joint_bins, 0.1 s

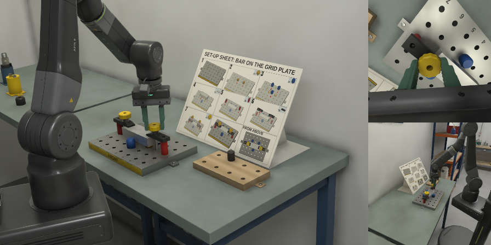R joints -43 25 110 0 44 152, 365 193 968, 0 0 -100, -94 33 0, 36. Torso joints 494. Camera 66 -1233 1547, 25 90 -37, 95 -29 -7

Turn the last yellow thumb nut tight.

128 128 128 128 128 140 62 128
